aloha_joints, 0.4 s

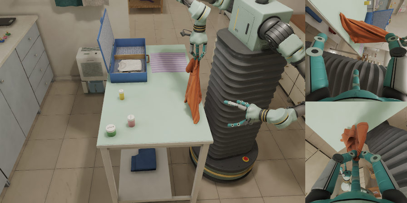R joints 107 5 -94 103 -103 97 54, 389 77 1170, -1 5 -100, -98 -22 0, 0, tips 0 -4 147, 3 9 147, -10 4 149. L joints -43 36 31 116 -85 73 -73, 266 319 974, 54 -77 -34, 58 5 81, 142, tips 0 83 146, 71 -41 147, -71 -41 146. Torso joints 496. Base. Camera 899 1117 1855, -19 -73 -66, -97 25 -1
[-0.749, 0.627, 0.549, 2.031, -1.485, 1.277, -1.279, 1.00, 0.000, 0.083, 0.146, 0.071, -0.041, 0.147, -0.071, -0.041, 0.146, 1.875, 0.083, -1.642, 1.794, -1.794, 1.689, 0.949, 0.00, 0.000, -0.004, 0.147, 0.003, 0.009, 0.147, -0.010, 0.004, 0.149, 0.496, 0.000, 0.000, 0.000]

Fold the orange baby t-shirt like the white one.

[-0.750, 0.626, 0.550, 2.032, -1.485, 1.277, -1.279, 1.00, 0.000, 0.082, 0.146, 0.071, -0.041, 0.146, -0.071, -0.041, 0.146, 1.879, 0.077, -1.626, 1.864, -1.791, 1.683, 0.953, 0.35, 0.000, 0.027, 0.123, -0.030, -0.016, 0.110, 0.031, -0.018, 0.109, 0.496, 0.015, 0.021, -0.058]
